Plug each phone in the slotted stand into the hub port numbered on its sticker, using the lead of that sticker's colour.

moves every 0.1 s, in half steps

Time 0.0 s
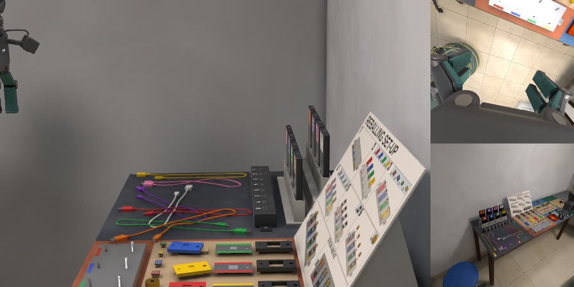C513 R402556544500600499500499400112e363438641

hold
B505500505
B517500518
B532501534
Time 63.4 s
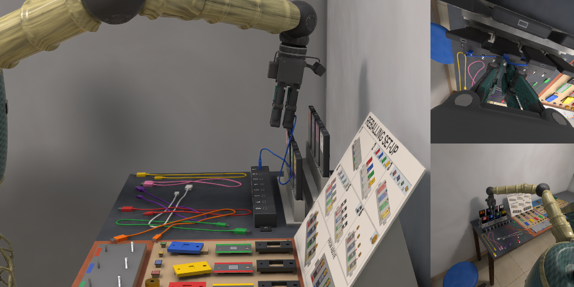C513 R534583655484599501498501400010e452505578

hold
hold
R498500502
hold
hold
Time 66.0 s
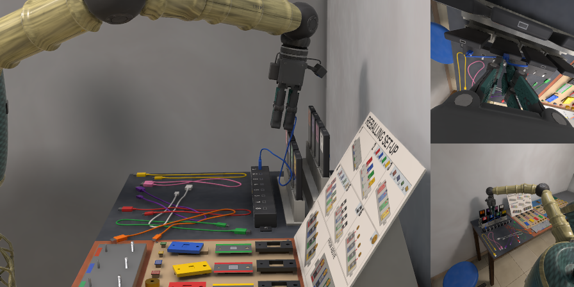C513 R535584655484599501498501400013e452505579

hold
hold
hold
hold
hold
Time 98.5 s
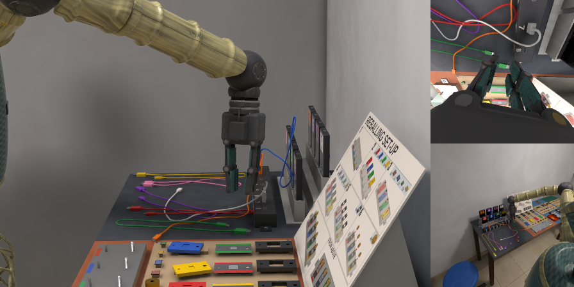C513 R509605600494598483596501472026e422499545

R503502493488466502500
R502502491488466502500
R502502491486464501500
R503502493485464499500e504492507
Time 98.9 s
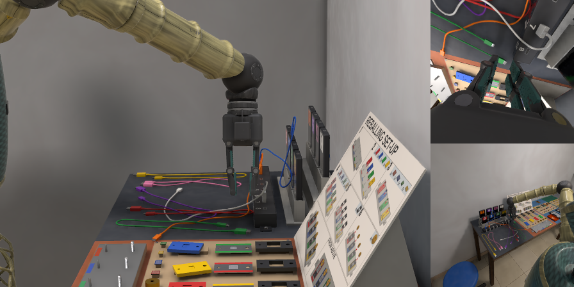C513 R510605598499596473600500498026e424496549

R501502494485464499500
R501504494487464498500
R501502494487464497500
R499502496487466497500e495496497
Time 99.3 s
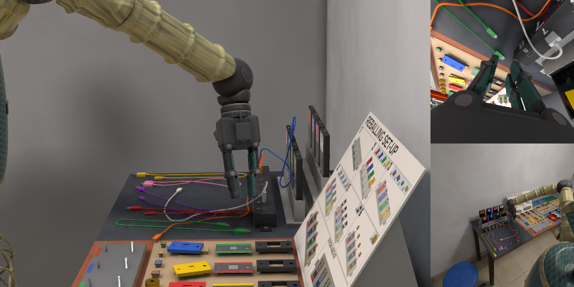C513 R510606596509593464597500526026e424494550

R499502496487466497500
R499502496489464494500
R499502494489464494500
R497502495488464492500e485502487
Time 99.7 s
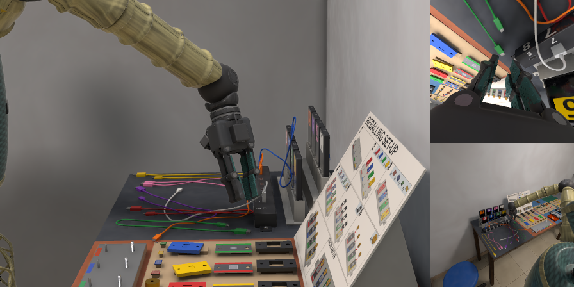C513 R510607595523589460586501551026e422493548

R499504496488464492500
R497506495490466492500
R497504495490466492516e476510474
R495504497492464489500
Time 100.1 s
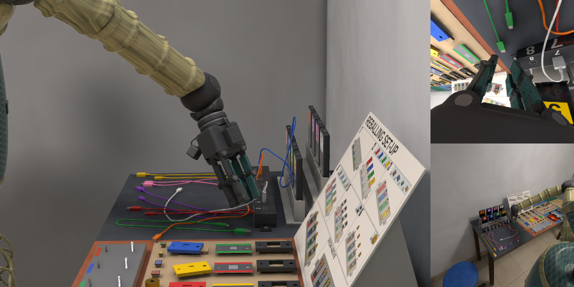C513 R509608594539584462570501572036e417494544

R495506495492464489500
R495506495492464489500
R495508495492464489500e463528459
R495508495493464487500
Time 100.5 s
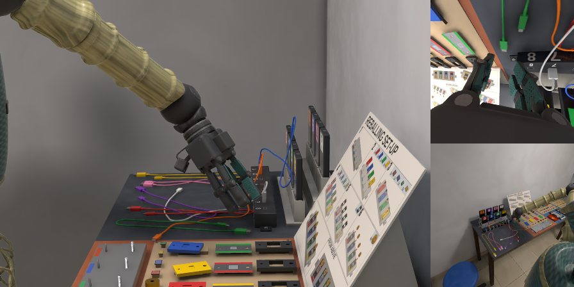C513 R508610593555578470547501588042e410498536

R494510493495466487500
R494510493496468489500
R495510495498472490500e455538458
R495508497498478492500
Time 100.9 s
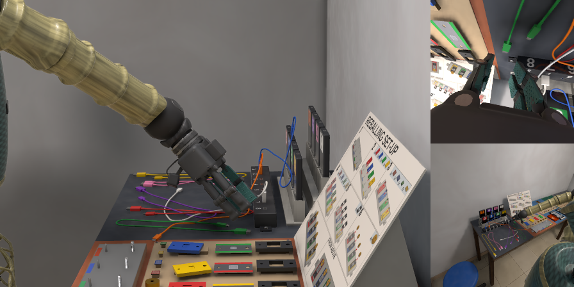C513 R507612591566573482526500597042e400506527

R496506499499486494500
R498502500499492496500
hold
hold
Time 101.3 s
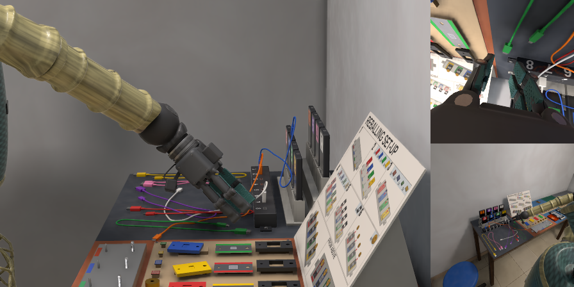C513 R507613591569571485521500598042e397509525

hold
hold
R498500502499500496483
R496504503498500492500
R494510501497502484500
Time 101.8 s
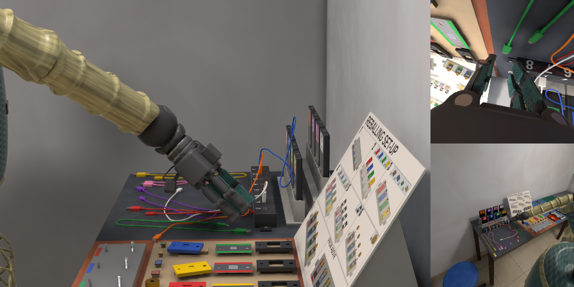C513 R507613591571569485521500598026e396511523

R494516499496504478500
R494520499496504480500e491576475
R494524501494502483500
R496522501
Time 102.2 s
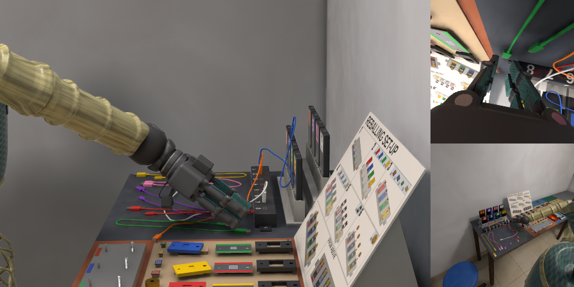C513 R505618591579558481523500597025e395525519

R498518500499500494500
R498510502
R498504502e500512498
R500500502e497506496
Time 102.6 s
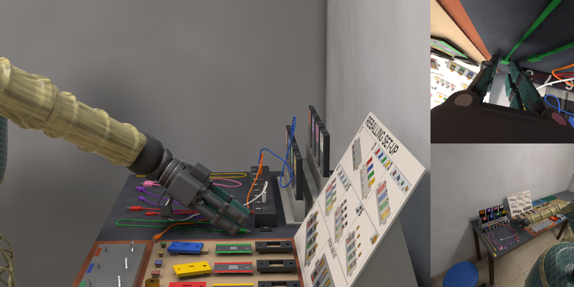C513 R505620591581556481523500597025e395529518

Re500504500
hold
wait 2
R498500500500500500475
hold
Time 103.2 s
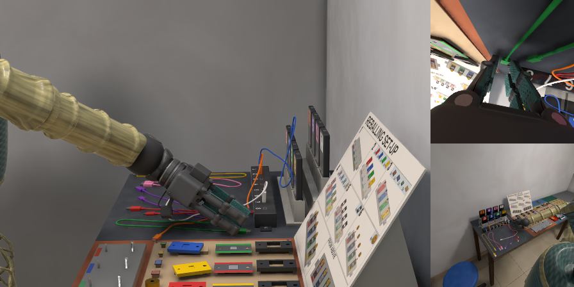C513 R505620591581556481523500597022e395530518

hold
hold
hold
hold
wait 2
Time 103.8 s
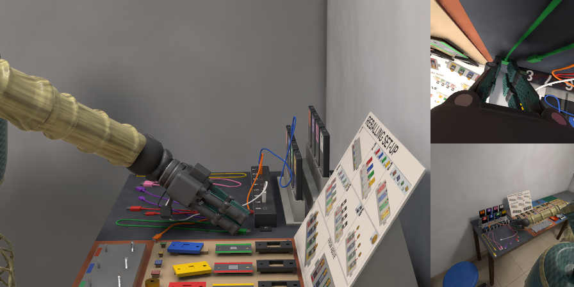C513 R505620591581556481523500597015e395530518

R500488502501502504500
R503474504502506510500
R507462507503516514500e527442523
R508460511506526517500
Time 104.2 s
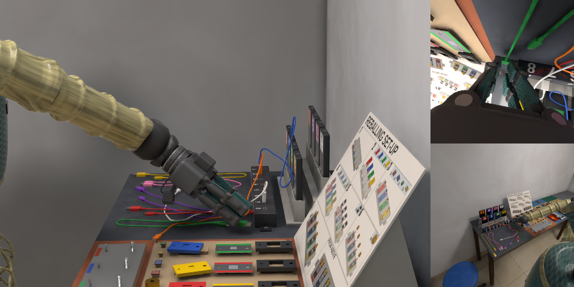C513 R506615592574562476531500595015e398523521

R509464514506530517500
R511468514506532517500
R511472512508534517500
R511474512510534516500e545454548
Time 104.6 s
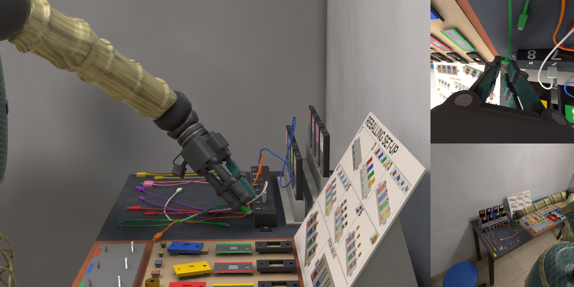C513 R508608594558572463554500584015e410508532

R510478510509534514500e539466541
R510480510509534513500e534468538
R512482510511534512500
R512484508513534512500
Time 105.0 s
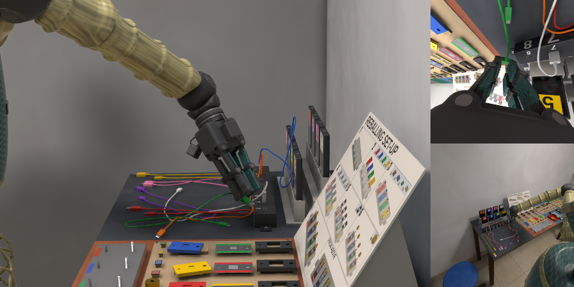C513 R511604596540580456573500568015e418501540

R511484506513534512500
R509484504512534510500e521492522
R509486506514534509500e518498517
R509488504514534507500e515500513
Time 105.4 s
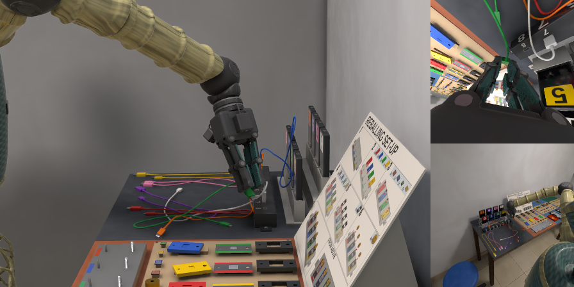C513 R513602597523587457588500547015e422499545

R509488504514534507500e515502511
R509488504516532507500
R509490502515532505500
R506490501515534503500
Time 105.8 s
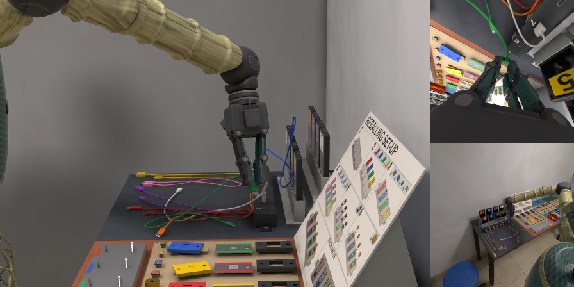C513 R515600598508593463597500523015e425499547

R506490501517534503500
R505492503517534503500e500514492
R504492501516534501500e498516490
R504496501516534501500e496516489
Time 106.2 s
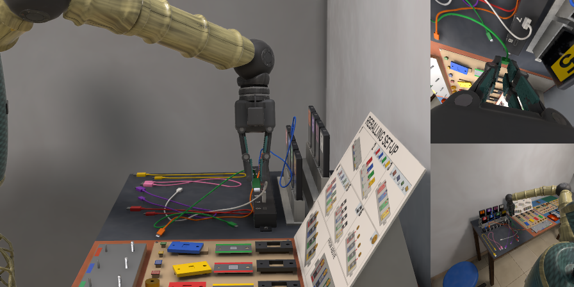C513 R516598598499597474600500497015e425501546

R502494502516532499500
R502494502516532499500
R500496502518534496500
R500498502517534494500
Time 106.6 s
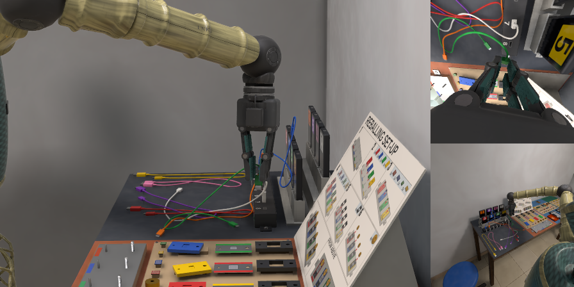C513 R517597598496599488596500472015e423504543

R498498500517534494500
R496498501515534495500e480522473
R496500503515532493500
R497500505514532491500
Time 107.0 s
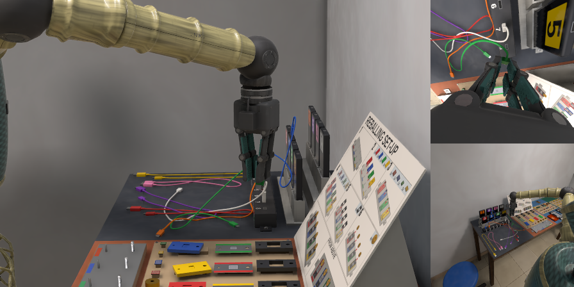C513 R517597598500600500586500449015e418508537

R495500505514534491500
R493502506514534491500
R493504506512534489500
R493504504512534487500e469528470
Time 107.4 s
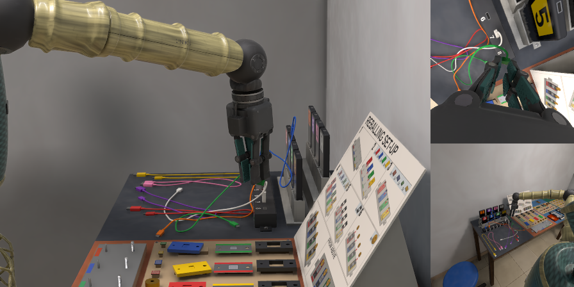C513 R515598599509599509570500428015e412512532

R491504506510534488500e469530470
R491504508510534488500e472526475
R492506510510534488500e473524477
R490508510507534486500e473526477
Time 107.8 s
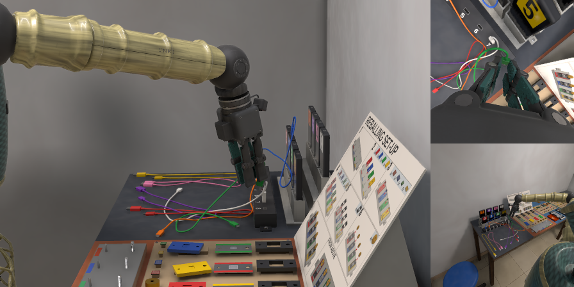C513 R514600601521597512548500412015e406518526

R490508510507534486500
R492508510507532484500
R492510512505534485500
R492514512505534485500
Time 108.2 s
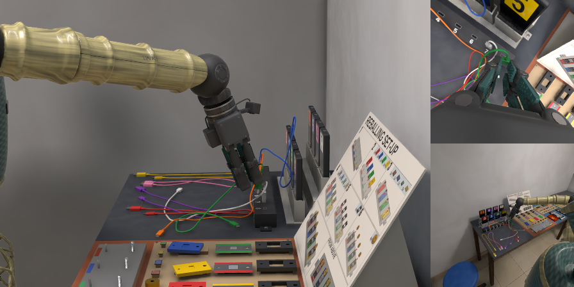C513 R512602603535593509525500403015e402523522

R497514513503534483500
R498516513502532481500
R504522511502528481500
R510524508500522482500
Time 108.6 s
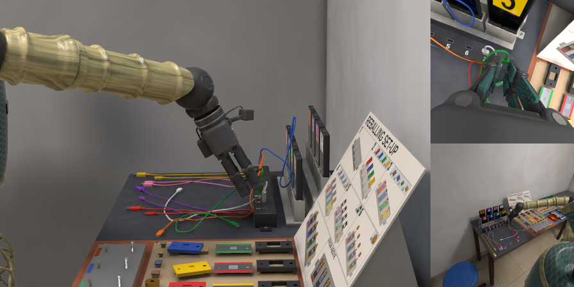C513 R512606605548588501502500400015e402524522

R511524506499514486500
R509522504500508490500
R505514503
R500506502
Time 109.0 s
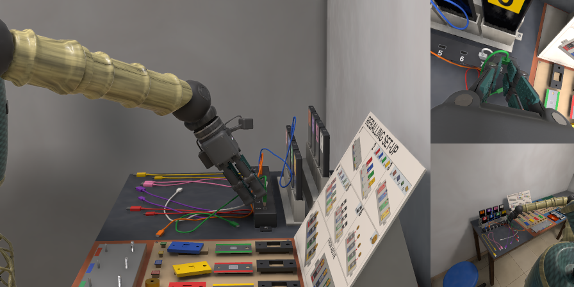C513 R514611606554584498497500400015e405523524

hold
hold
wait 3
R502498502
R503500504
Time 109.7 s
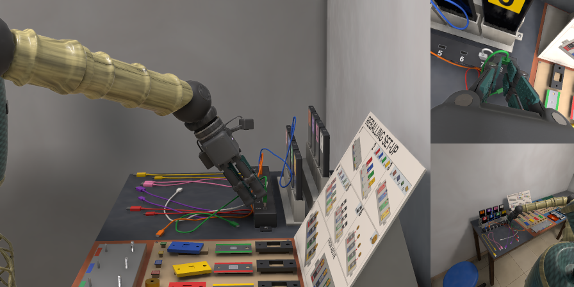C513 R515611606553584498497500400015e405523524

R501504504
R500506502
R500510500
R500512500
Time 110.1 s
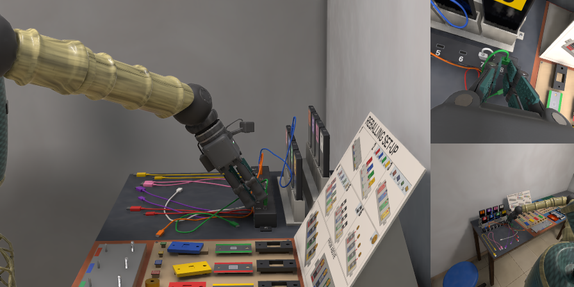C513 R515613606554584498497500400015e406523525

R498514500e499510496
R498516500
R500524500
R500528500
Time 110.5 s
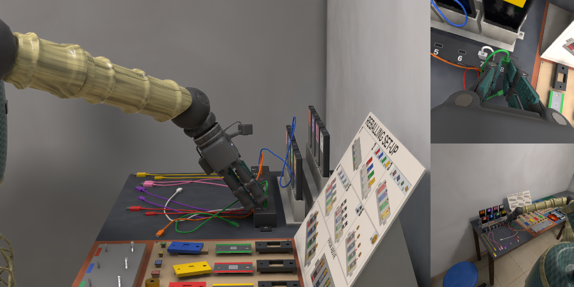C513 R515614606555583498497499400015e406524524

R500534500
R500536500
R500534500
R500530500
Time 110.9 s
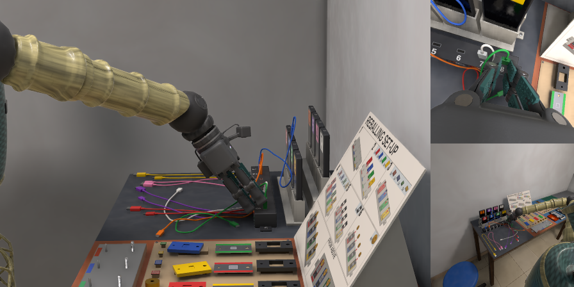C513 R514615606557582497497499400015e406525524

R500518500
R500504500
R500500502
hold
